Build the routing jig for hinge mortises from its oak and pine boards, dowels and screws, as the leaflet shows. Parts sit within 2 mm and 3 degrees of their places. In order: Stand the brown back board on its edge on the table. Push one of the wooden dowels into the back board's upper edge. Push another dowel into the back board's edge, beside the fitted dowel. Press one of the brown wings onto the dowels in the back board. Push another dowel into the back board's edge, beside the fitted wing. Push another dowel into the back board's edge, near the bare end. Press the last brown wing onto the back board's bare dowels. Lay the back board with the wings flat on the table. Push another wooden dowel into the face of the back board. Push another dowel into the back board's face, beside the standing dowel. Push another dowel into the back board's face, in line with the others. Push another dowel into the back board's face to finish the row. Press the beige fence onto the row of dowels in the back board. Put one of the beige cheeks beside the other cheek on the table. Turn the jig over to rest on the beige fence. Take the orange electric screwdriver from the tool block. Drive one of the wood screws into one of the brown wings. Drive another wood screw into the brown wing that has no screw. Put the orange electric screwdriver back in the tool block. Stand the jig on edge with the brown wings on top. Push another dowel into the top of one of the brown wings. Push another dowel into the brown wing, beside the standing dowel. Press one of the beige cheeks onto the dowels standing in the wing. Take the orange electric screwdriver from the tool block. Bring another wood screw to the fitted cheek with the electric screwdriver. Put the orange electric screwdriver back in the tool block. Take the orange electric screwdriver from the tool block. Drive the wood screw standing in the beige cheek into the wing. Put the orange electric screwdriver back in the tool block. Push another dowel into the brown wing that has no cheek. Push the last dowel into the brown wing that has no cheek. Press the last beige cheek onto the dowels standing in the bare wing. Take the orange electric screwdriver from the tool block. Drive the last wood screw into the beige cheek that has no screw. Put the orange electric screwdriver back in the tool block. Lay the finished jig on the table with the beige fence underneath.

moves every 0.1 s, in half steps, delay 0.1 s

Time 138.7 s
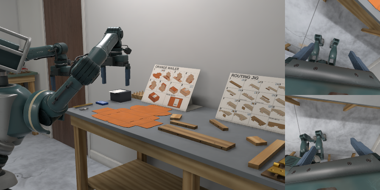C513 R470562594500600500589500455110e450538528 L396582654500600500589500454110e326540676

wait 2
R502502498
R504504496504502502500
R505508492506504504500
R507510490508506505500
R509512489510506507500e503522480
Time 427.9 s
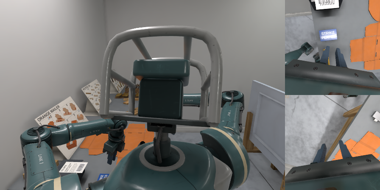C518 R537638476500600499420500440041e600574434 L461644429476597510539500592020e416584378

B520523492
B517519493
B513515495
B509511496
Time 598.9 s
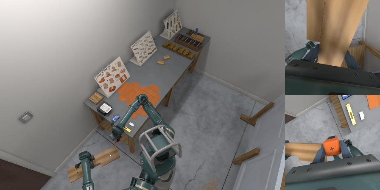C555 R451832370486598515575500567042e503767421 L399861324500600500454500589076e429794257

B500509501
B501508501
B501507501
B500506501
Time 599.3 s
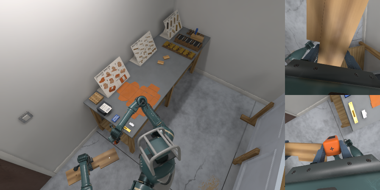C555 R449832366486598515575500567042e502767417 L397861320500600500454500589076e428794253

B500505500
B500504500
hold
hold
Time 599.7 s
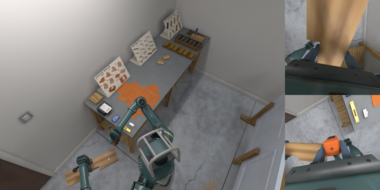C555 R448832364486598515574500567042e500767415 L397861318500600500454500589076e427794251

B503501500
B510502501
B520503503
B530504504
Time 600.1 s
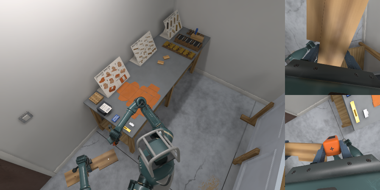C555 R447832364485598515574501567042e499767415 L395861318499600500454500589076e426794251

B538505505
B546506505
B553507506
B560508507
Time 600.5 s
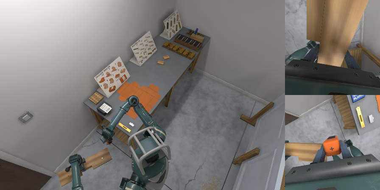C555 R434832366485598515574500568042e483767418 L383861320499600500453500588076e412794253

B565509508
B568510508
B569510508
B570510509
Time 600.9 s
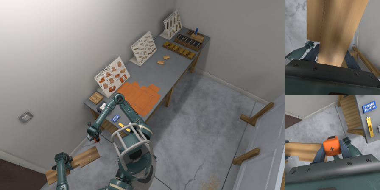C555 R403832371485598515572500569042e454767423 L354861323500600500451500587076e387794257

B570510509
B568509508
B565509508
B560508507
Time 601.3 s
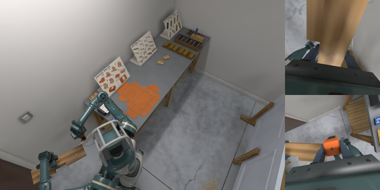C555 R376832374485598514570500571042e422767429 L328862325500600500449500586076e359794260

B555508507
B549507506
B542506505
B534504504
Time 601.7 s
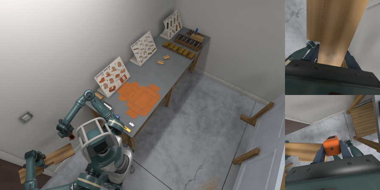C555 R348832377485598514569500573042e396767432 L301862327500600500447500585076e337794262

B524503503
B514502502
hold
hold
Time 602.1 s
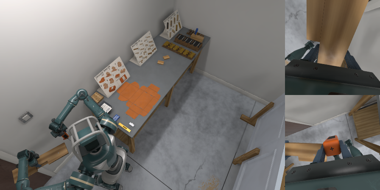C555 R337833378485598514568500573042e384767434 L290862328500600499446500584076e326794263

hold
hold
hold
R506498526500502500500
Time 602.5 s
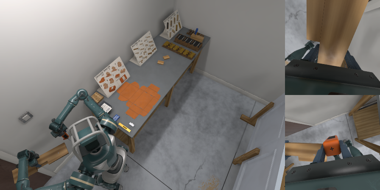C555 R337832378484598514568500573042e385767434 L290861328500600500446500584076e327794263

R513496555500504500500
R517496580500506500500
R520496595500506500500
R522496604500508500500e569520564
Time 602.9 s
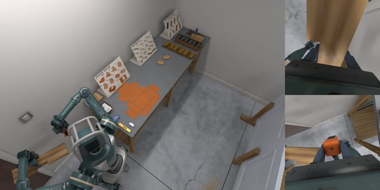C555 R339832388485598514570500572042e390769441 L290861328500600500446500584076e326794263

R523494607500508500500e573520557
R522494604500508500500
R522496604500508498500
R523496607502508499500
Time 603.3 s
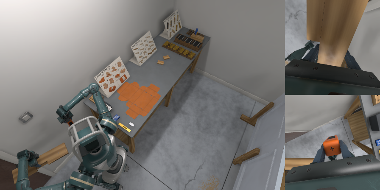C555 R343832410485598514573501568042e405775454 L290861328500600500446500584076e326794263

R523496607502508500500
R521494606500508500500e565534530
R521494606500508500500e560530523
R522494604502508500500e553528517
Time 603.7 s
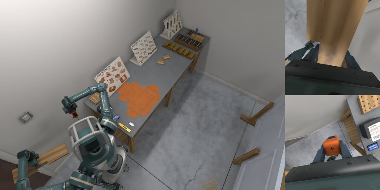C555 R346831430486598516577500564042e419783462 L290861328500600500446500584076e326794263

R523496607502508500500e548528514
R521496606500508498500
R521494606500508498500
R521494606502508500500
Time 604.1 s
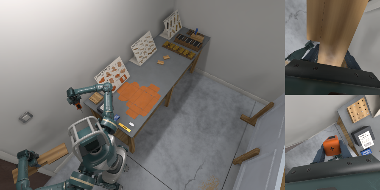C555 R351831455488598516581500559042e429789466 L290861328500600500446500584076e326794263

R521494606502508500500
R521496606500508500500
R522494604500508500500
R522494604502508500500e508502500
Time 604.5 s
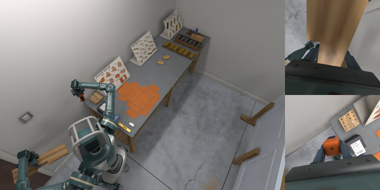C555 R355830478489598517584500554042e434794467 L290861328500600500446500584076e326794263

R521494606502508500500e498496500
R520494606502508500500e488494499
R519500601502506500500e484494498
R516518584502506500500
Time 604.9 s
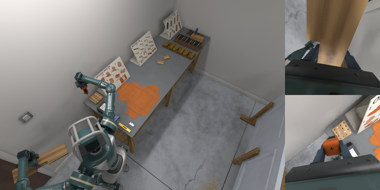C555 R360830501490598518587500549042e434794467 L290861328500600500446500584076e326794263

R513538565502506500500
R506546534502504500500
R499544512
R498526500
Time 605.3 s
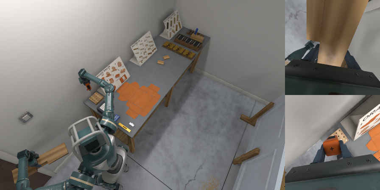C555 R363837515491598519589500546042e432795467 L290861328500600500446500584076e326794263

hold
hold
hold
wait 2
R502496499
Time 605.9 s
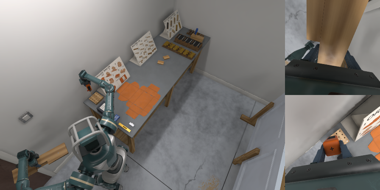C555 R362841515491598519589500546042e432796468 L290861328500600500446500584076e326794263

hold
hold
hold
R496506499
R490514500
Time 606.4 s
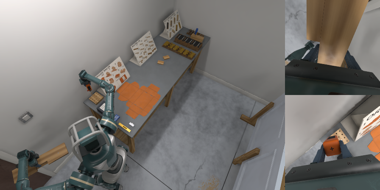C555 R362841515490598519589500546042e433796468 L290861328500600500446500584076e326794263

R492516500
R498512501
R502510500
R502510500
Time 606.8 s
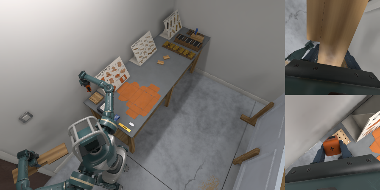C555 R361844515490598519589500546042e431797468 L290861328500600500446500584076e326794263

R500510498
R500508498
R502506499
R502508500
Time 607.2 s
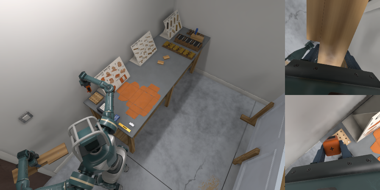C555 R361846515490598519589500546042e432798468 L290861328500600500446500584076e326794263

hold
hold
R501508502
hold
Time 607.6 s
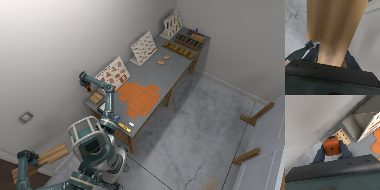C555 R361847515490598519589500546042e432798468 L290861328500600500446500584076e326794263

hold
hold
hold
hold
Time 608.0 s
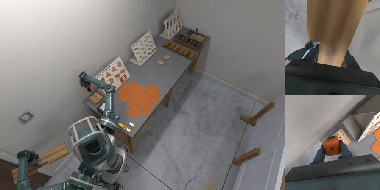C555 R361847515490598519589500546042e432798468 L290861328500600500446500584076e326794263

hold
hold
hold
hold
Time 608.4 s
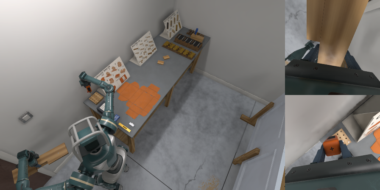C555 R361847515490598519589500546042e432798468 L290861328500600500446500584076e326794263

hold
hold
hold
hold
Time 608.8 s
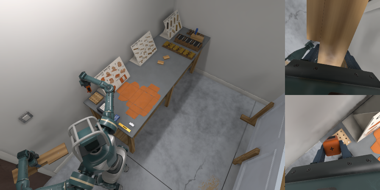C555 R361847515490598519589500546042e432798468 L290861328500600500446500584076e326794263

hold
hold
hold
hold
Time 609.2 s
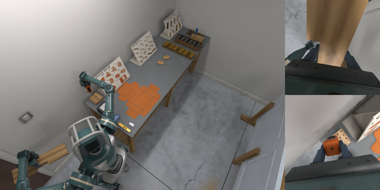C555 R361847515490598519589500546042e432798468 L290861328500600500446500584076e326794263

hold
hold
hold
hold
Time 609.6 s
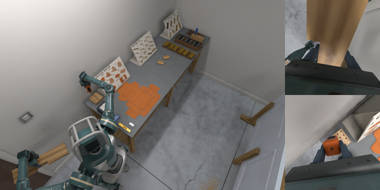C555 R361847515490598519589500546042e432798468 L290861328500600500446500584076e326794263

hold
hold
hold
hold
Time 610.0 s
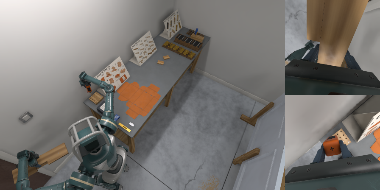C555 R361847515490598519589500546042e432798468 L290861328500600500446500584076e326794263

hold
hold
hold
R502476500
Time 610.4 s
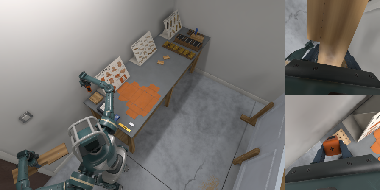C555 R361847515490598519589500546042e432798468 L290861328500600500446500584076e326794263

R502444500
R496408493500496500500
R493396480500492500500e488462491
R479410450500488500500e494464490
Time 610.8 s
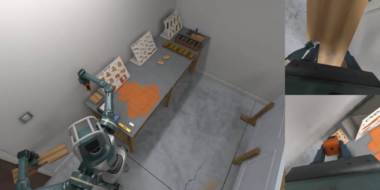C555 R361834514491598519588500548042e430795467 L290861328500600499446500584076e326794263

R468436420500484500500
R461460400500482500500
R460470395500480500500
R461474400500482502500
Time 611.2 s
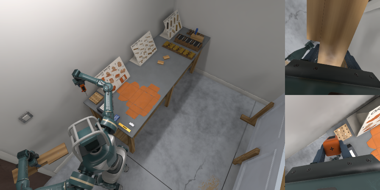C555 R355823500489598518583499556042e429790466 L290861328500600500446500584076e326794263

R465476409500484502500
R473482425500488500500e487480493
R479486443500490500500
R489490469
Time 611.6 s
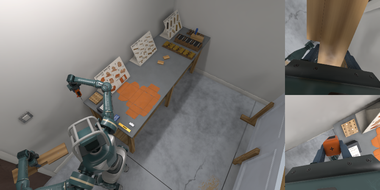C555 R348818481487598517576499565042e427787465 L290861328500600500446500584076e326794263

hold
hold
hold
hold
